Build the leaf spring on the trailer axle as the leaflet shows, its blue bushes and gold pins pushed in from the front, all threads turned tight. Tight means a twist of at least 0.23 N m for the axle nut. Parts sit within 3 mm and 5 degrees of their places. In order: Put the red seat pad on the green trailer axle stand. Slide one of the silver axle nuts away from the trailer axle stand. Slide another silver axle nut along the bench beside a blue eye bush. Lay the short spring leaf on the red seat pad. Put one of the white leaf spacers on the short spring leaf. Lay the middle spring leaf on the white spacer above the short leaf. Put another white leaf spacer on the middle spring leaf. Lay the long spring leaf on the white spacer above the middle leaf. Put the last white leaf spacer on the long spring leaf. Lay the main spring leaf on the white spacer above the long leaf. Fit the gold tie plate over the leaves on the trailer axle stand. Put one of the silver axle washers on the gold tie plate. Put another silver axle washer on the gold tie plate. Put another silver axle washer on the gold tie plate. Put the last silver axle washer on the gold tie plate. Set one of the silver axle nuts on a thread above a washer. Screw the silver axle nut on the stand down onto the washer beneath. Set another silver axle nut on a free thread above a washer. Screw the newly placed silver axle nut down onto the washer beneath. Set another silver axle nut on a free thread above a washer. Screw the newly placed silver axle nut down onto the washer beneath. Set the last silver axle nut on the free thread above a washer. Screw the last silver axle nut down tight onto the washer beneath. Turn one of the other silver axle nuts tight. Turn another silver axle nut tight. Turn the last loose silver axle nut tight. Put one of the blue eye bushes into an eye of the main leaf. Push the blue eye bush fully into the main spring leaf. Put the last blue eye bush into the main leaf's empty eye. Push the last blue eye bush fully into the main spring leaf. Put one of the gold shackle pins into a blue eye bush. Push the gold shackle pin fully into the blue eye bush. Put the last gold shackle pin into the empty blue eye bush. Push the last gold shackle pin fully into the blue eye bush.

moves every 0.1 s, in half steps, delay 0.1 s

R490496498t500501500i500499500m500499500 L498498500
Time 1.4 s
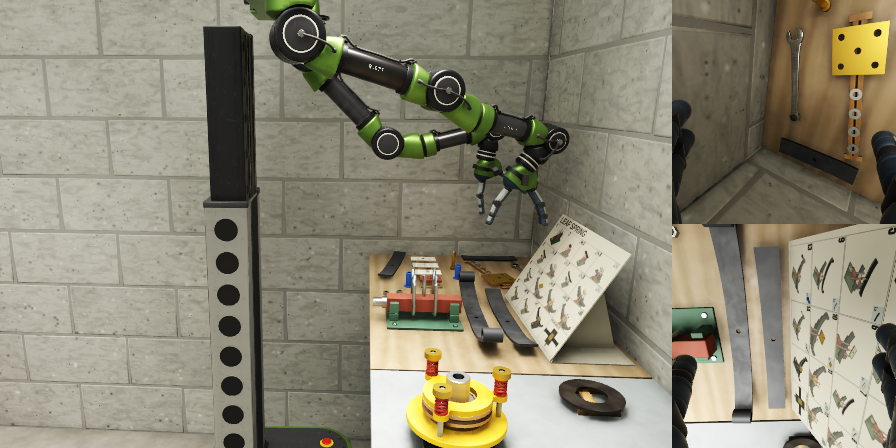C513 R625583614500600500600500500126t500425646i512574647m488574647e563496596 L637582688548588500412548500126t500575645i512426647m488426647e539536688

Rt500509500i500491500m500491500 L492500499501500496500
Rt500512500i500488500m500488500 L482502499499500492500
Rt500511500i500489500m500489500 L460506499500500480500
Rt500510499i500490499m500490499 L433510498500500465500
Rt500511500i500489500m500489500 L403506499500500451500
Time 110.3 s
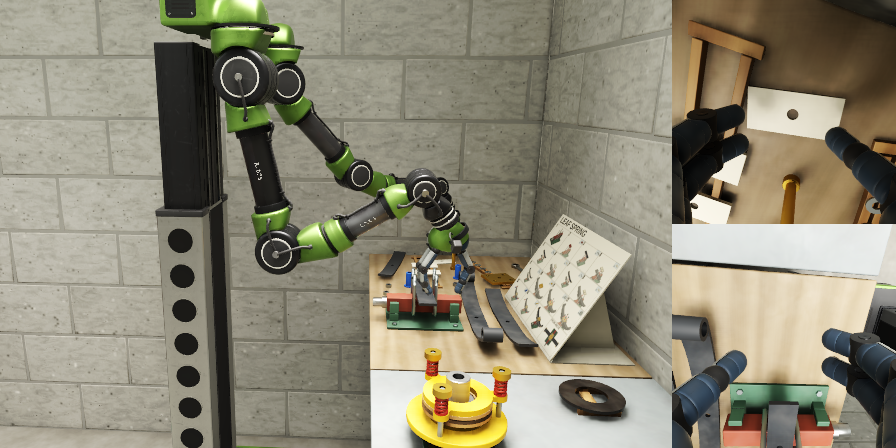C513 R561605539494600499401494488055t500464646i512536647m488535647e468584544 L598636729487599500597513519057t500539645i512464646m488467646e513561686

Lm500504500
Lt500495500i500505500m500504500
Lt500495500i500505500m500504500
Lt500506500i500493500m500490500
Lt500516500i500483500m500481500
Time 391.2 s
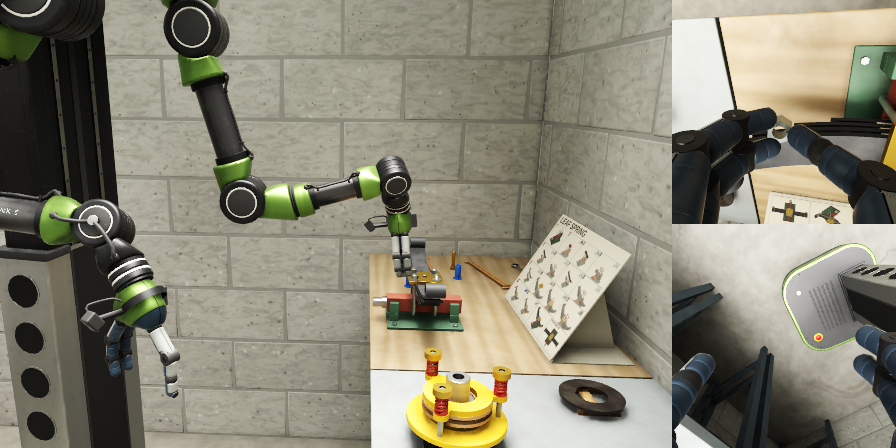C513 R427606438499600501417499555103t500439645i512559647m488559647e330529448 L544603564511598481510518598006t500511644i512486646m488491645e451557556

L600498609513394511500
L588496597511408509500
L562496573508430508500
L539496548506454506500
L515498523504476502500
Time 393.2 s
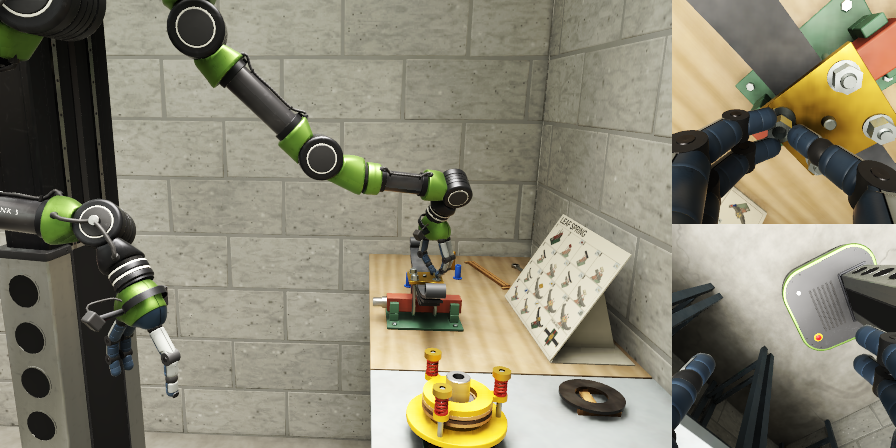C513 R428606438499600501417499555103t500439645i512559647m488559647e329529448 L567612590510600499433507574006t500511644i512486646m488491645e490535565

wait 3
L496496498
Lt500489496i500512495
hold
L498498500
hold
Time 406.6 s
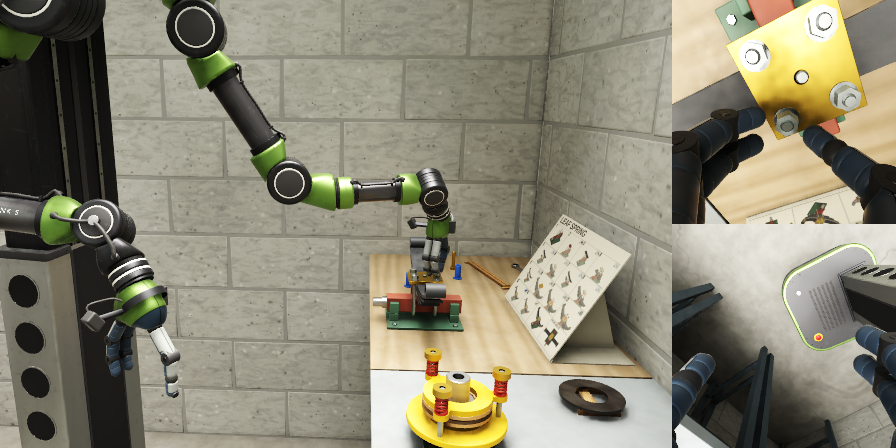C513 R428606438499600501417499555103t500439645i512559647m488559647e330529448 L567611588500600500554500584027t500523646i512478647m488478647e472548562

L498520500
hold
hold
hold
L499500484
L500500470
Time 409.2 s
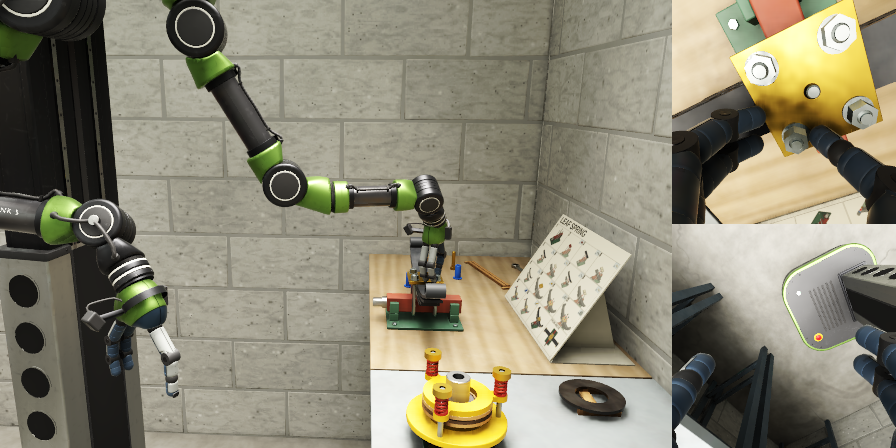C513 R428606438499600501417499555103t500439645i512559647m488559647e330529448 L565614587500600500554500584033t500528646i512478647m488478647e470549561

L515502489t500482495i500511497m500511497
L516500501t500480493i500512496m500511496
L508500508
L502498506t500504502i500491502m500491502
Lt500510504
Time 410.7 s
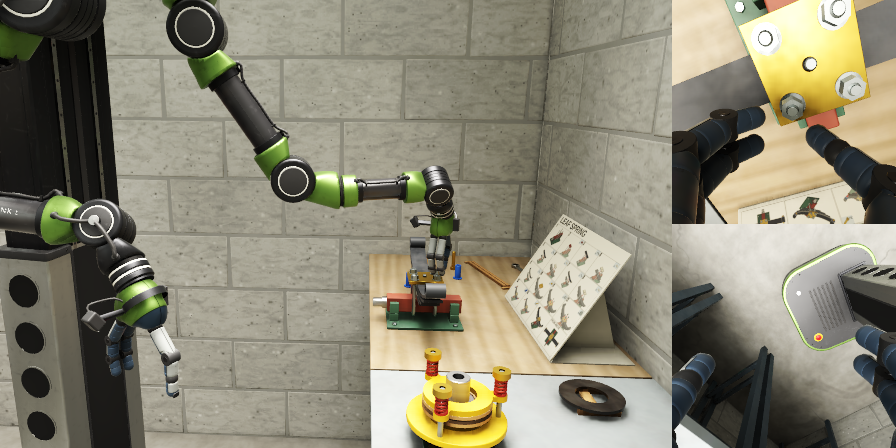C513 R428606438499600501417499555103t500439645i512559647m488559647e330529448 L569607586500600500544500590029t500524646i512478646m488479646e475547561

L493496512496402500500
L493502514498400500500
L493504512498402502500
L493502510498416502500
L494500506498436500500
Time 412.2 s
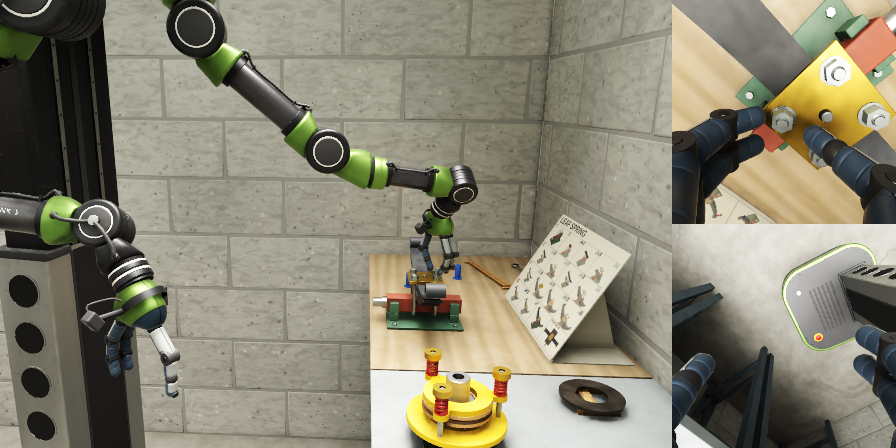C513 R428606438499600501417499555103t500439645i512559647m488559647e329529448 L567610589502600497438503578027t500523646i512478646m488479646e494531565

L496524498500490500500
L496516498
hold
hold
Lt500496500i500504500m500504500
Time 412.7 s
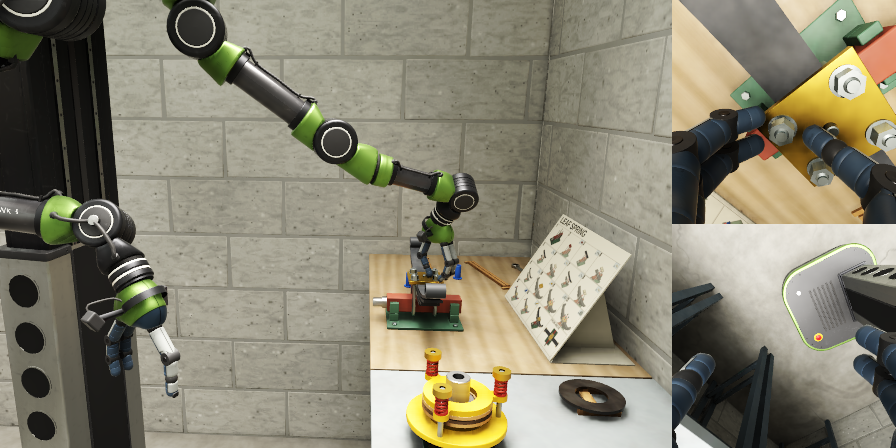C513 R427606438499600501417499555103t500439645i512559647m488559647e329528448 L567614589502600498433503574027t500522645i512478646m488479646e498526566

Lt500495500i500505500
Lm500504500
Lt500495500i500505500m500504500
L498500500500500498500t500495500i500505500m500504500
Lt500495500i500505500m500504500
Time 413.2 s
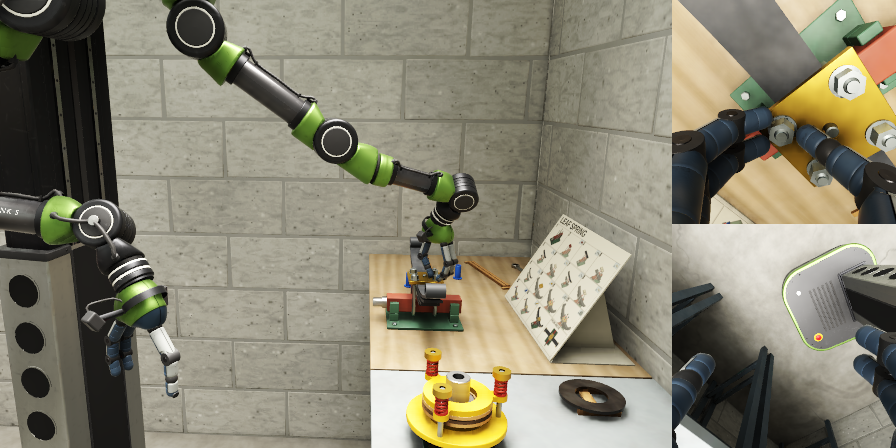C513 R428606438499600501417499555103t500439645i512559647m488559647e330529448 L567614589502600498433503574016t500517645i512484646m488483646e498525566

Lt500495500i500505500m500505500
Lt500501500i500501500
Lt500501500i500499500m500505500
Lt500498499i500502499m500501500
Lt500483493i500514495m500510496
Lt500470483i500525488m500521489
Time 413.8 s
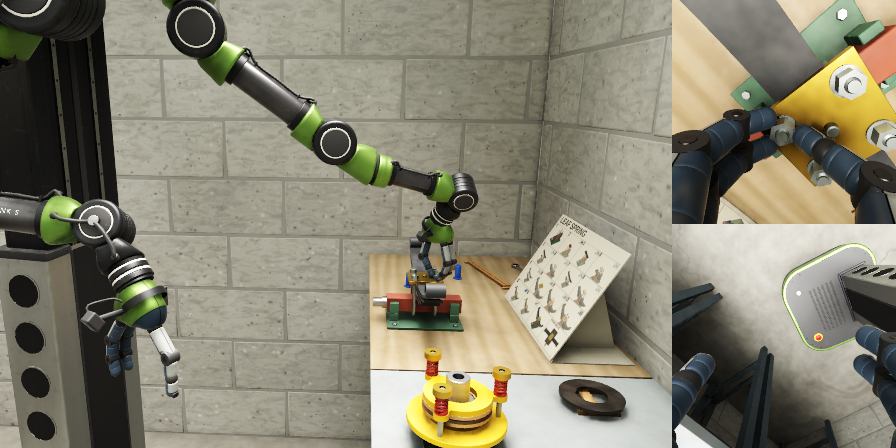C513 R428606438499600501417499555103t500439645i512559647m488559647e330529448 L567614589502600498433503574010t500515645i512486647m488489647e498526566

Lt500463474i500531483m500529483
Lt500464475
L498498498t500465476
Lm500529483
hold
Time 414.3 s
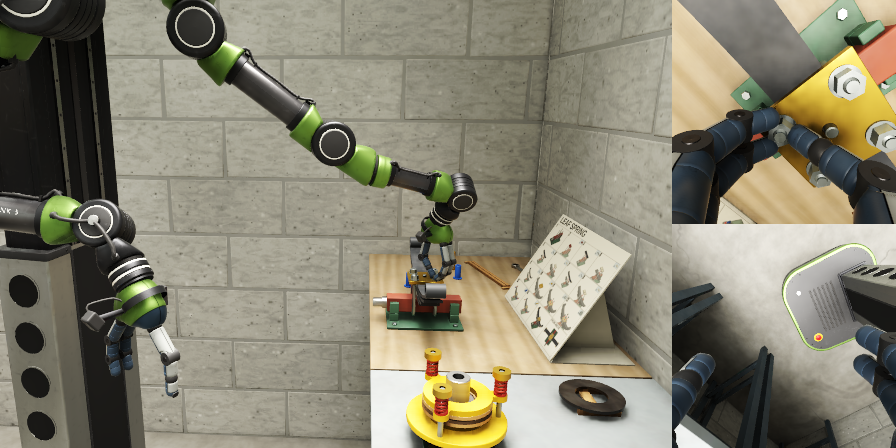C513 R427605438499600501417499555103t500439645i512559647m488559647e330529448 L567614589503600497433504574005t500511644i512488646m488489646e497527566

hold
L498502498502506502500
L498504498502514502500
L500506498502536502500
L500506498502558502500
L500506498502574502500
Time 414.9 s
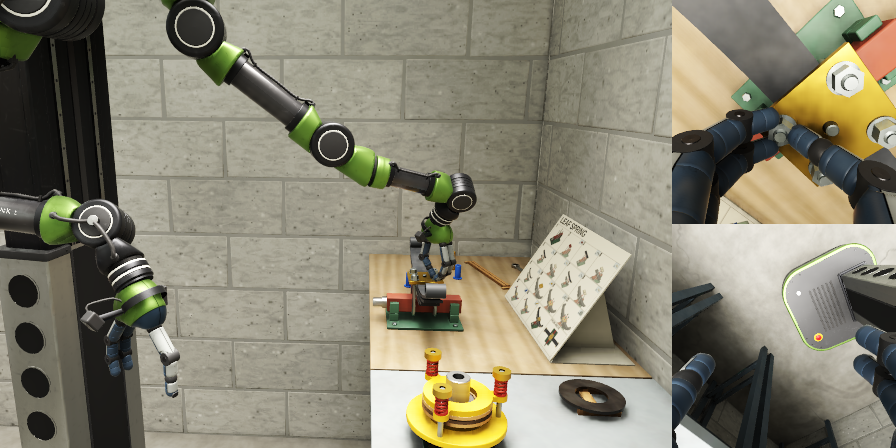C513 R427606438499600501417499555103t500439645i512559647m488559647e330529448 L567614589503600497439504579005t500511644i512488646m488490646e496528566

L498504498502580502500
L498504498502572502500
L498504498502560500500
L498504498502538500500
hold
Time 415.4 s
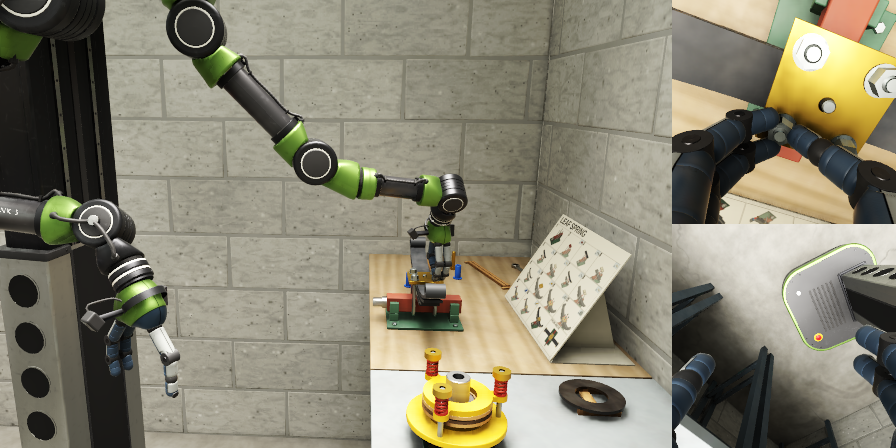C513 R427606438499600501417499555103t500439645i512559647m488559647e330529448 L567615590501600496484504599005t500511644i512488646m488491646e486538563

L496504498
Lt500466477
L496504498502502502500
hold
hold
L496504498502514500500
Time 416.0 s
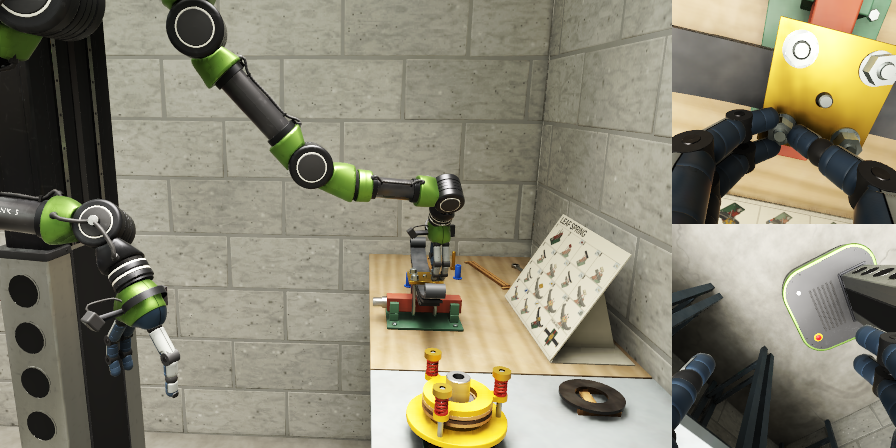C513 R427606438499600501417499555103t500439645i512559647m488559647e330529448 L567615590501600496492504600005t500511644i512488646m488491646e485539563

L496504498502526500500
L498504498502536500500
L498504498502538502500
L496504498502528502500
hold
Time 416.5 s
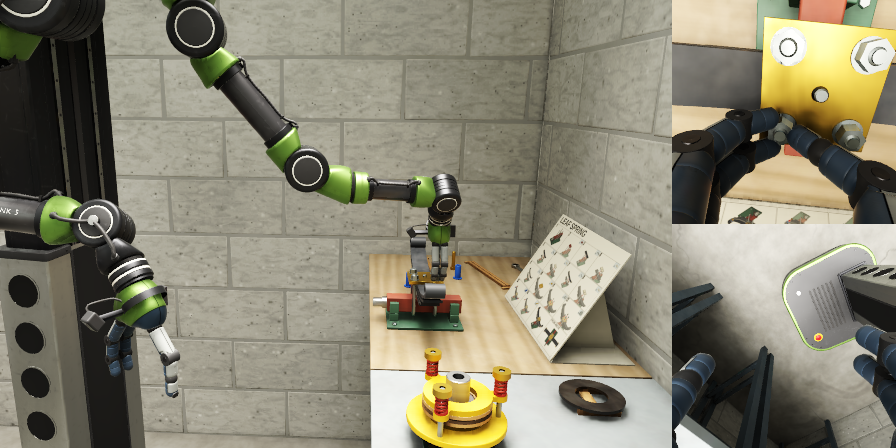C513 R427606438499600501417499555103t500439645i512559647m488559647e330529448 L568615590500600496508504600004t500511644i512488646m488491646e482542563

hold
hold
L496504498502514500500t500467478i500531482m500527483
L496504498502526500500
L496504498502538500500
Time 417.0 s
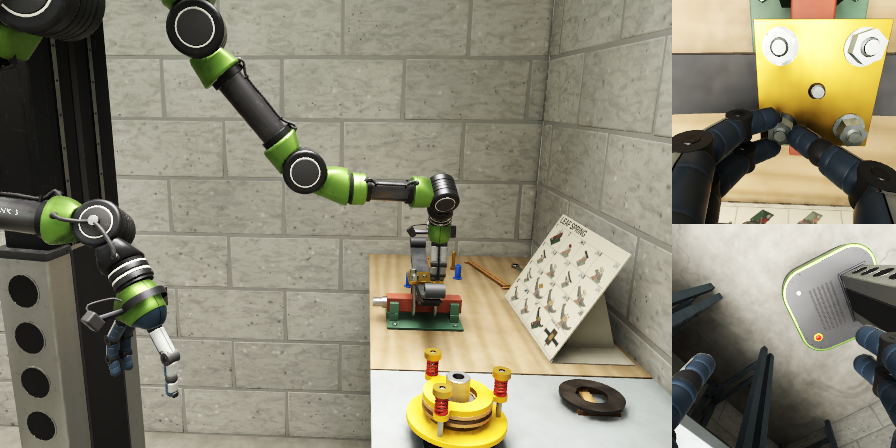C513 R427606438499600501417499555103t500439645i512559647m488559647e330529448 L568615590500600496516504599005t500511644i512488646m488491646e481542563

L496504500502538500500
L496504500502528500500
hold
hold
hold
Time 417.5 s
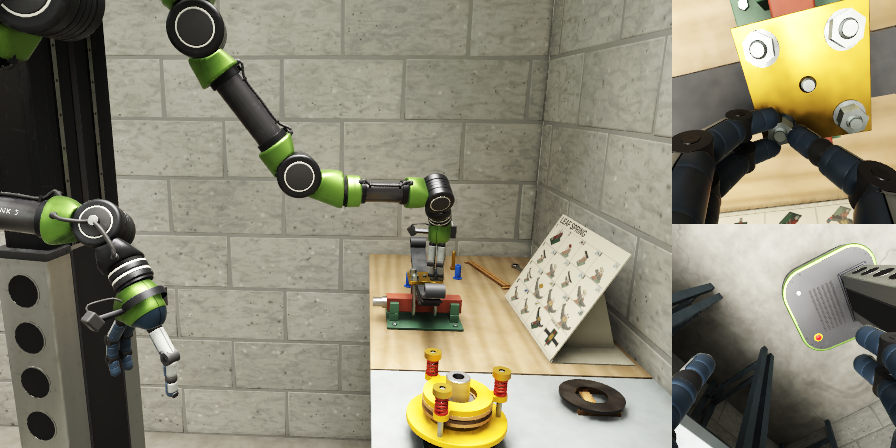C513 R427606438499600501417499555103t500439645i512559647m488559647e330529448 L568615589499600496536504593005t500511644i512488646m488491646e478545563

L496500500t500474485i500524487m500521488
L496498500t500491496i500509497m500508497
Lt500501500i500499500m500499500
L496498498502502500500t500502500i500498500m500498500
Lt500503500i500497500m500497500
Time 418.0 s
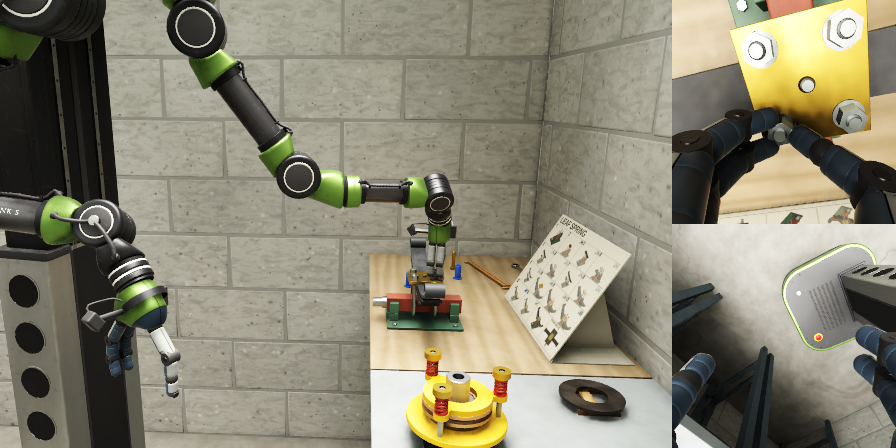C513 R428606438499600501417499555103t500439645i512559647m488559647e330529448 L568614589499600496537504593008t500513644i512487646m488489646e477545563

Lt500504500i500496500m500496500
L498496500t500508501i500492500m500490500
Lt500510501i500492500m500489500
L498490500t500510501i500495500m500493500
L498486500t500504501i500499500m500498500
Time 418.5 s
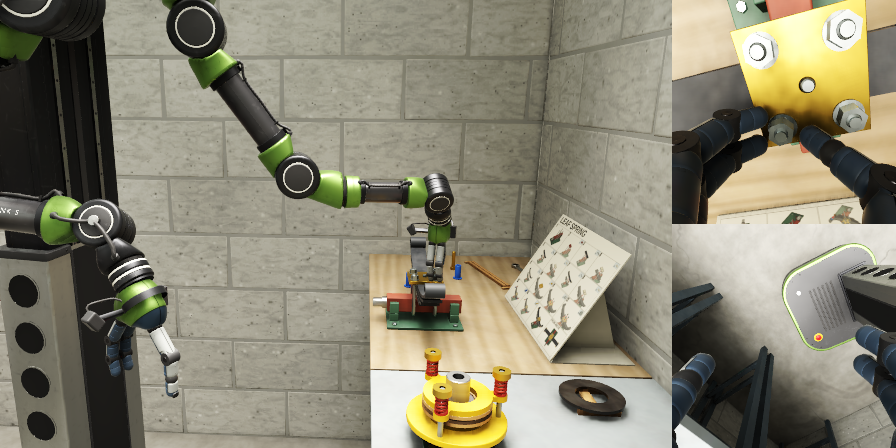C513 R428606438499600501417499555103t500439645i512559647m488559647e330529448 L567614589499600497537504593026t500522645i512479646m488479646e477545563

L498486500t500500501
Lt500497500
hold
hold
L496498500500476500500
L496498500500450500500
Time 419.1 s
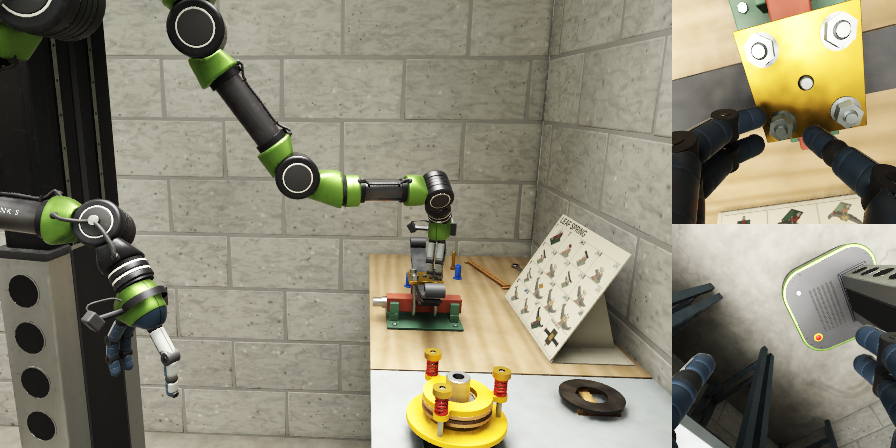C513 R428606438499600501417499555103t500439645i512559647m488559647e330529448 L567613589499600497537504593027t500522645i512479646m488479646e477545563

L496498498500412500500
L496498498500386500500
L496496498502370500500
L496498498502372502500
L496504500502402502500
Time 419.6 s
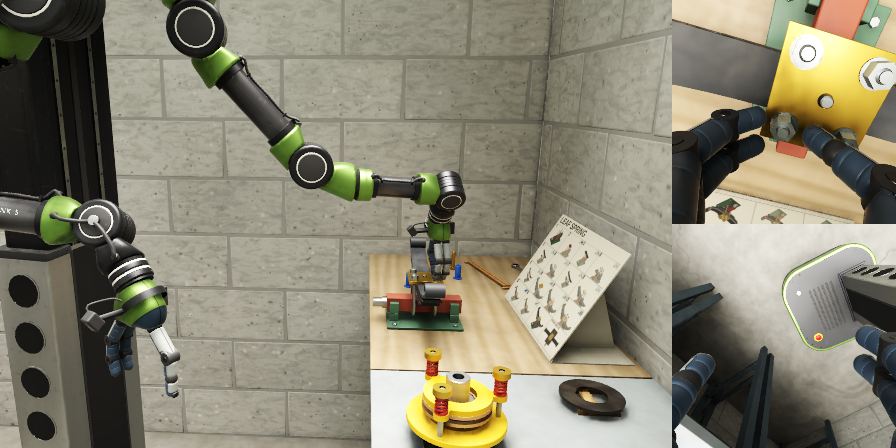C513 R428606438499600501417499555103t500439645i512559647m488559647e330529448 L567613589501600496478504597026t500522645i512479646m488479646e486538563

L494510500500436502500t500497500i500504500m500503500
L494510500500470500500t500496500m500504500
L496504500t500496500i500505500
Lt500496500i500505500m500504500
Lt500496500i500505500m500504500
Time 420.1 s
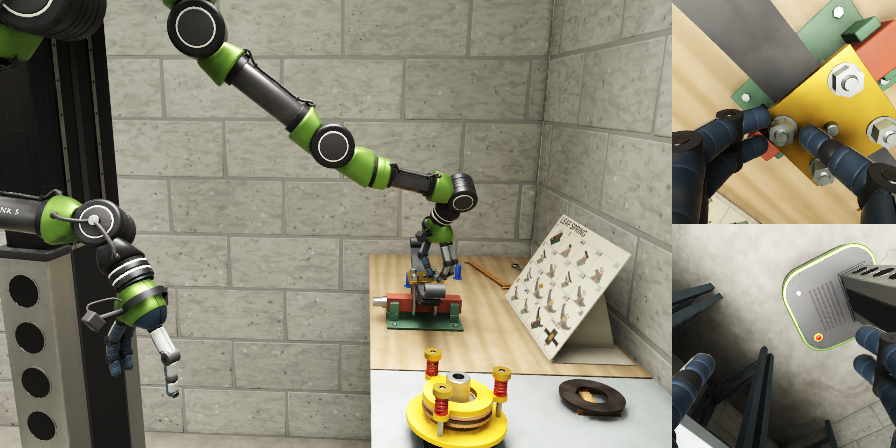C513 R428605438499600501417499555103t500439645i512559647m488559647e329528448 L567614589502600498436503577020t500519645i512482646m488482646e496528565

L498500498500500500500t500496500i500505500m500504500
Lt500496500i500505500m500504500
Lt500496500i500505500m500504500
Lt500501500i500505500m500499500
L498500500i500506500
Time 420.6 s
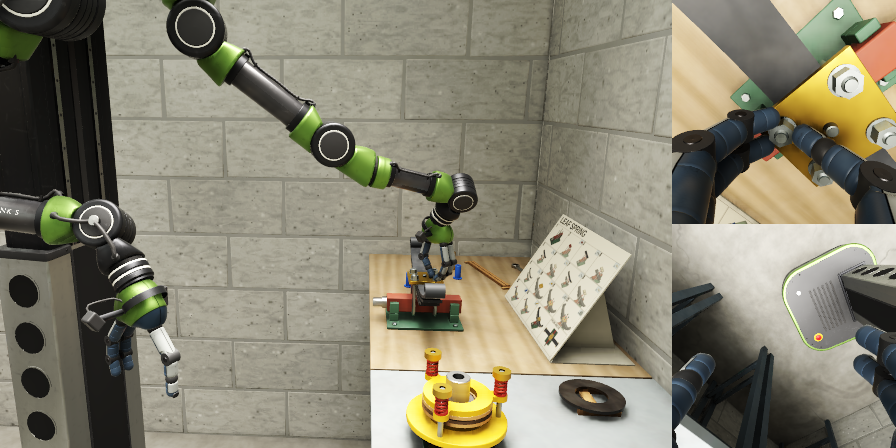C513 R428606438499600501417499555103t500439645i512559647m488559647e330529448 L567614589502600498436503576010t500514645i512489647m488486647e497527565

Li500506499
Lt500493497i500506497m500506498
Lt500477489i500517491m500518493
Lt500467480i500526485m500527487
Li500526485m500524488
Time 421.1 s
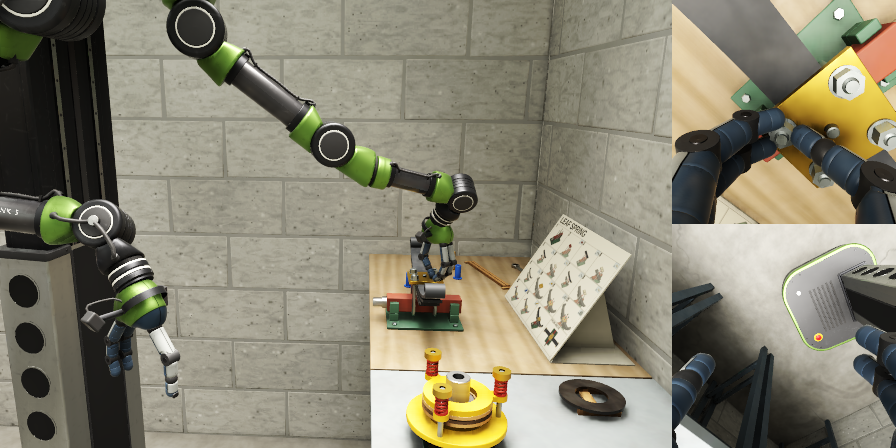C513 R428606438499600501417499555103t500439645i512559647m488559647e329529448 L567614589502600498436503577006t500513644i512492646m488488646e497527565

Lt500467478i500529482m500527485
Lt500466477i500530481m500529484
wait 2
L500502500502506500500
L500504500502514500500
L500504502502534500500
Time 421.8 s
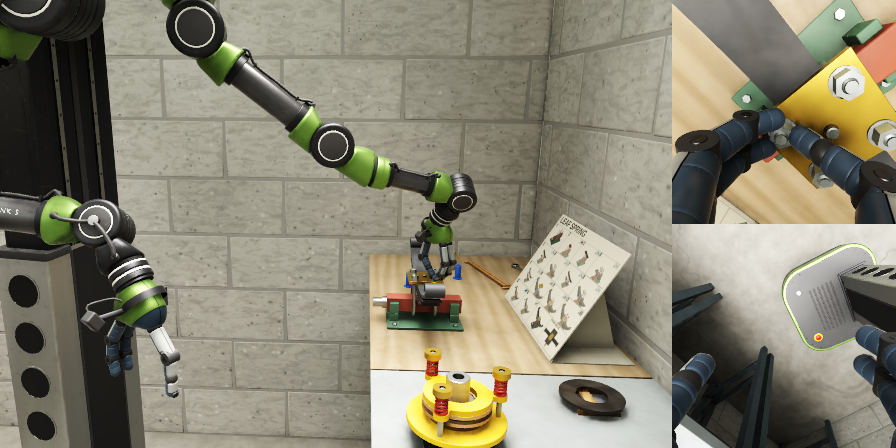C513 R427606438499600501417499555103t500439645i512559647m488559647e330529448 L567614589502600497436504577005t500512643i512492646m488488646e496528566

L500504502502552500500
L500504502502560500500
L502504502504554500500
L500504502504536502500
hold
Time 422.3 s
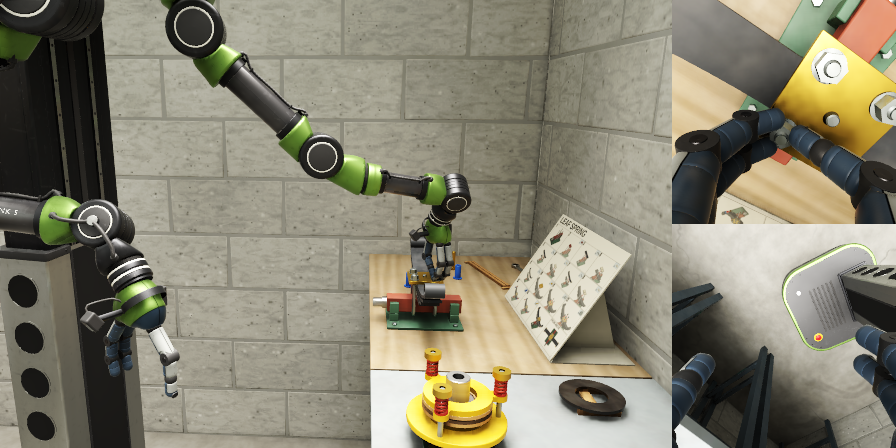C513 R427606438499600501417499555103t500439645i512559647m488559647e330529448 L567614589502600496463505593005t500512643i512492646m488488646e490535564

L500504500
hold
hold
L500504500502516500500
L502504500502532500500
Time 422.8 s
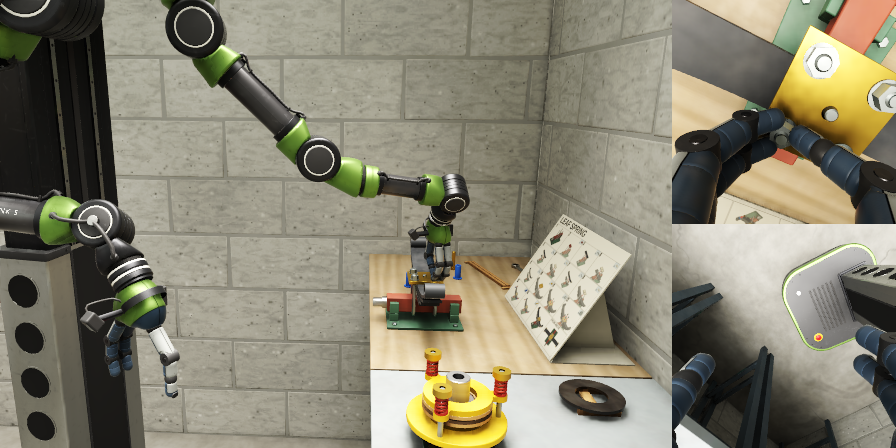C513 R427606438499600501417499555103t500439645i512559647m488559647e330529448 L567614589501600496470504595005t500512643i512492646m488488646e489536564

L502504500502554500500
L502504500504566498500
L502504500504566498500
L502504500504556498500t500467479
L502504500502536500500
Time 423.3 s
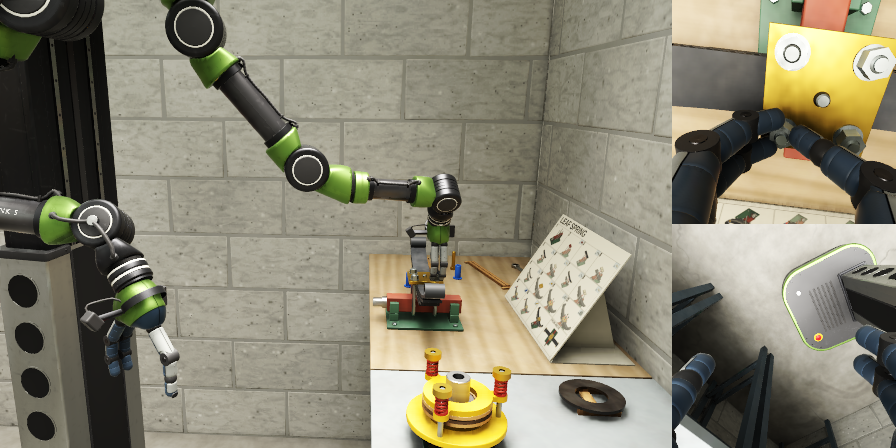C513 R427606438499600501417499555103t500439645i512559647m488559647e330529448 L567614589500600496507504600005t500512643i512492646m488488646e483541563

hold
hold
hold
hold
L502504500504514498500
L502504500504526498500
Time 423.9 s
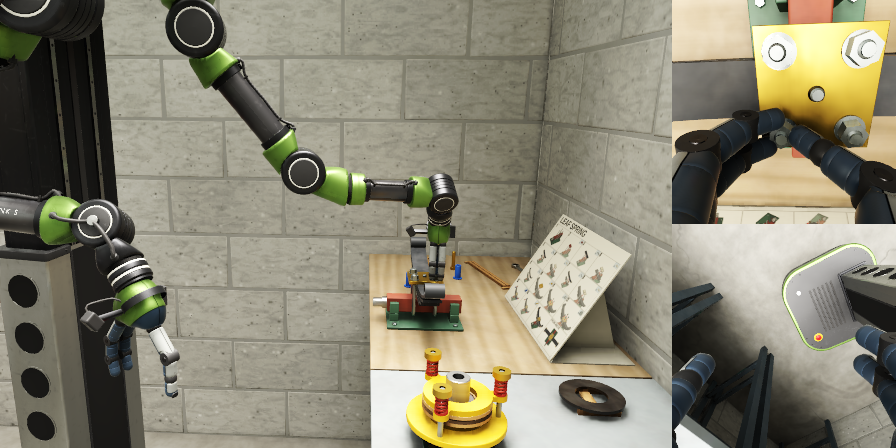C513 R427606438499600501417499555103t500439645i512559647m488559647e330529448 L567614589499600495518505598005t500512643i512492646m488488646e480543563

L502504500502536498500
L502504500502538498500
L502504500502528498500
hold
hold
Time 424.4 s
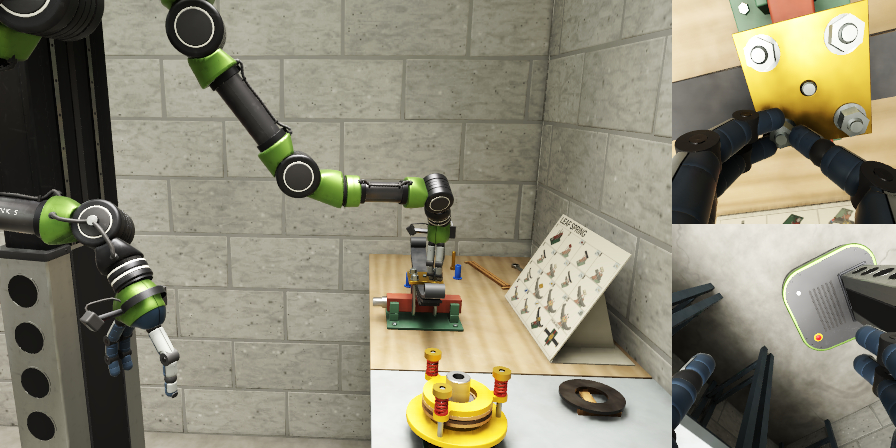C513 R427606438499600501417499555103t500439645i512559647m488559647e330529448 L567614589498600496538505592005t500512643i512492646m488488646e477545563

hold
L502504500502516498500
L502504498502532498500
L502504498502552498500
L504504498502566498500
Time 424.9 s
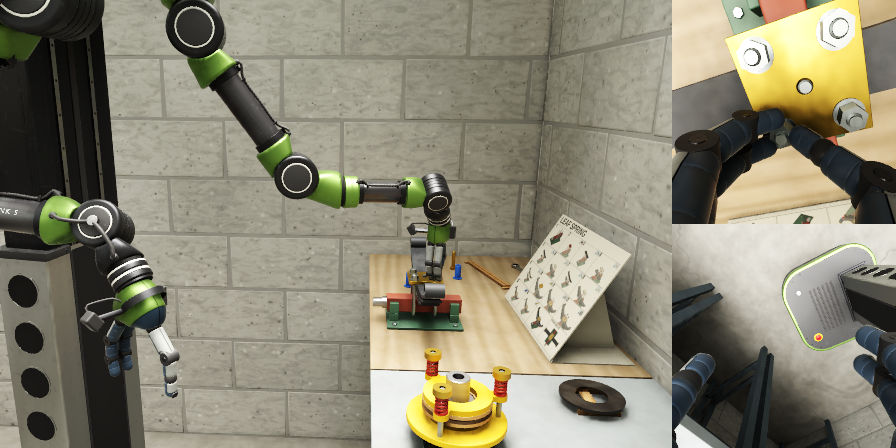C513 R427606438499600501417499555103t500439645i512559647m488559647e330529448 L567614589498600496546505589005t500512643i512492646m488488646e476546563

L504504498502566498500
L504504498502556496500
L502504498502536496500
hold
hold
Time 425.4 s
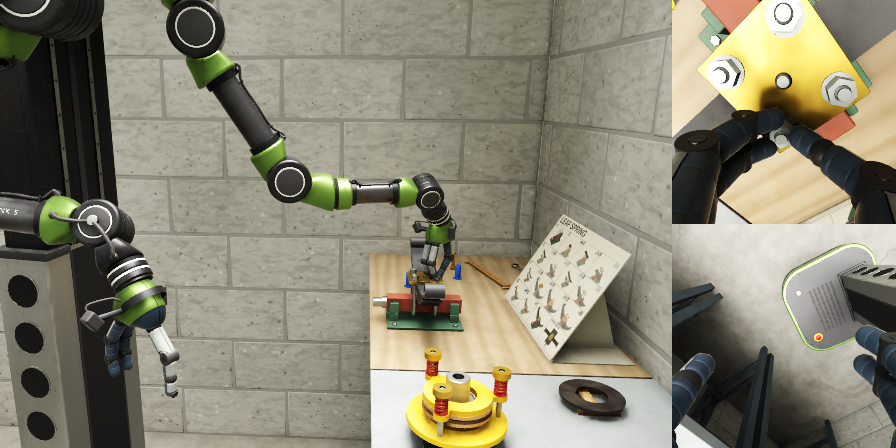C513 R427605438499600501417499555103t500439645i512559647m488559647e330529448 L567614589496600497577505564005t500512643i512492646m488489646e472548564

hold
hold
L502504498502514498500
L502504498502526498500i500531480m500529483
L502504498502538496500
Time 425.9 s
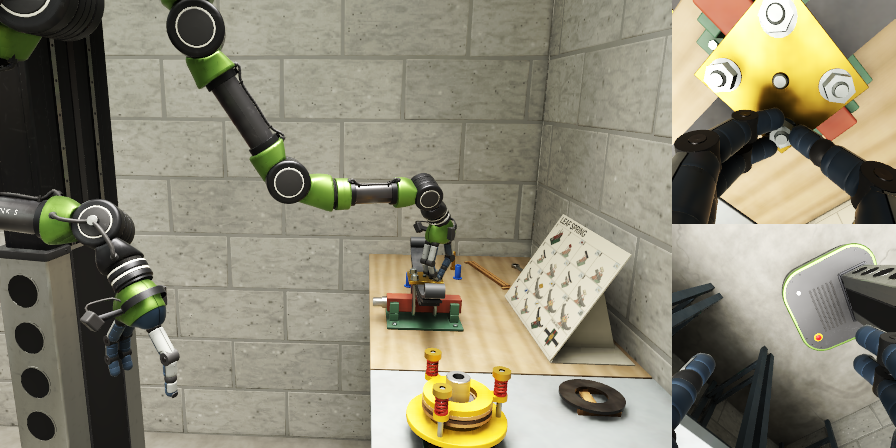C513 R427606438499600501417499555103t500439645i512559647m488559647e330529448 L567614589496600497580505560005t500512643i512491646m488489646e471548564

L502504498500538496500
L502504498500528496500
hold
hold
hold
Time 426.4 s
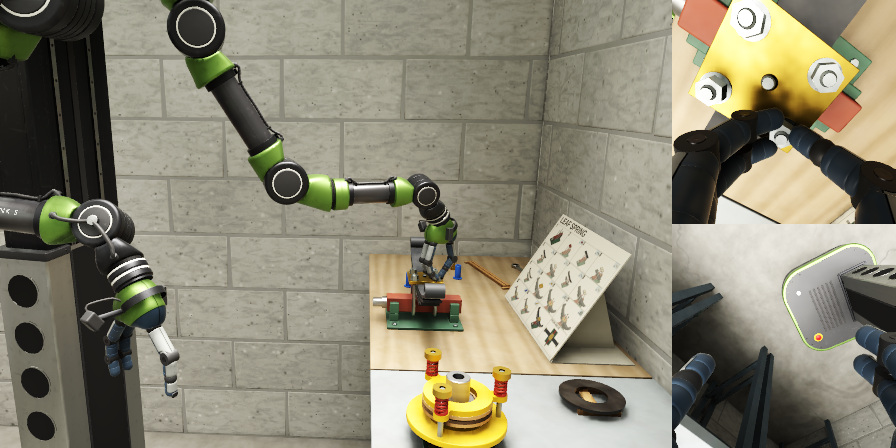C513 R427605438499600501417499555103t500439645i512559647m488559647e330529448 L567615589496600498590505544005t500512643i512491646m488489646e470549565

hold
L502500498t500482492i500517492m500516493
L502498498t500499500i500501500m500501500
Lt500501500i500498500m500498500
Lt500503500i500497500m500497500
L500498496500502498500t500504500i500496500m500497500
Lt500507500i500490500m500494500
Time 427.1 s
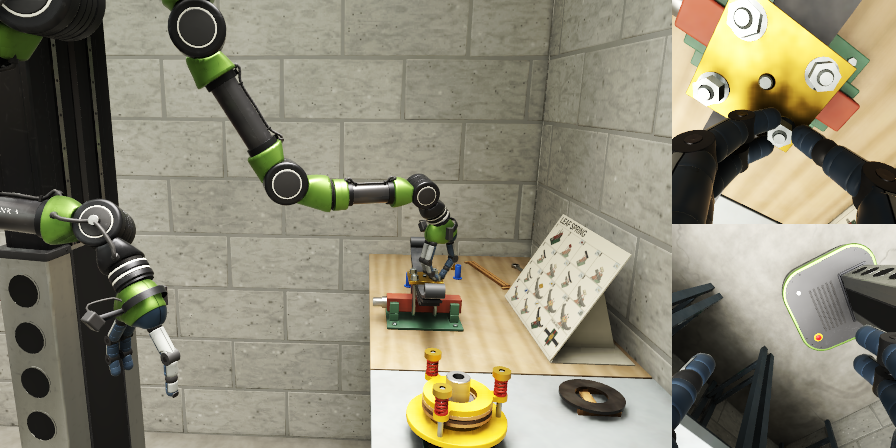C513 R428605438499600501417499555103t500439645i512559647m488559647e330529448 L568614589497600498590504543010t500515644i512489647m488485646e470549565

Lt500505501i500488500m500493500
L498496498t500504501i500489499
L498490500500494500500i500496500m500498500
L498484502500482500500i500500501
L496486502500450500500i500502500
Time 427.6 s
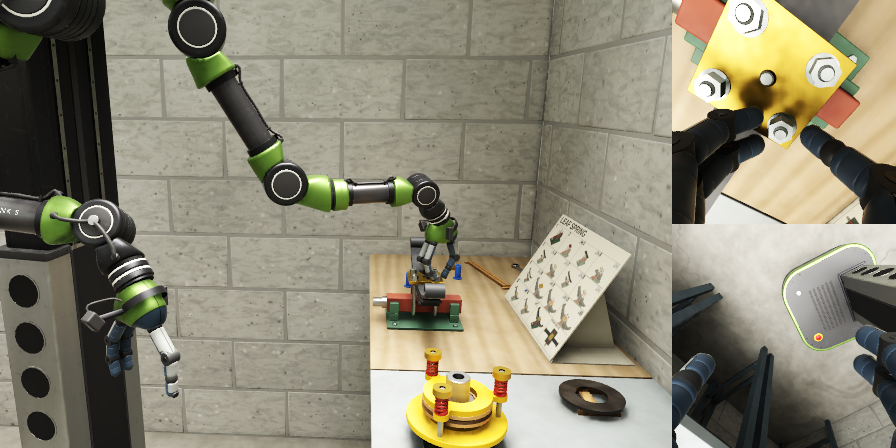C513 R428606438499600501417499555103t500439645i512559647m488559647e330529448 L568614589497600498590504544026t500521645i512477646m488479646e469550565

L496490500500418500500t500501500i500502500
L496496500500388500500
L496498500502374500500
L496498502502370500500
L498500500502376500500
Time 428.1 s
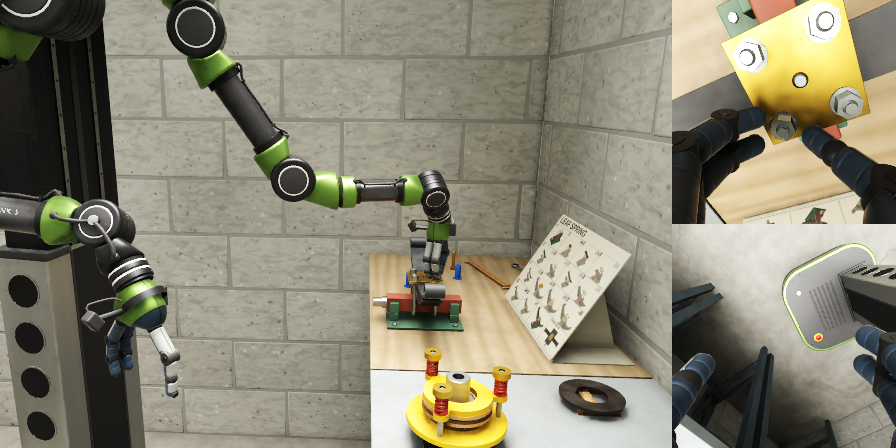C513 R428606438499600501417499555103t500439645i512559647m488559647e330529448 L567613589499600496544504590026t500522645i512479647m488479646e474547563

L498504500502406500500
L498510500502440500500t500497500i500504500m500503500
L498510500500472500500t500496500i500505500m500504500
L498506500i500505500
Lt500496500i500505500m500504500
